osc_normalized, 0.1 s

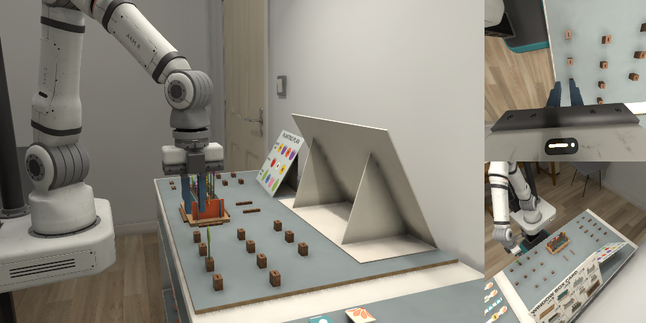R 321 -299 127, 1 1 -100, 100 -8 1, 16. Camera 161 -956 359, 36 91 -21, 93 -37 -1

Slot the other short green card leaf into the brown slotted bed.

[0.020, -0.069, -0.008, 0.000, 0.000, 0.000, 0.71]
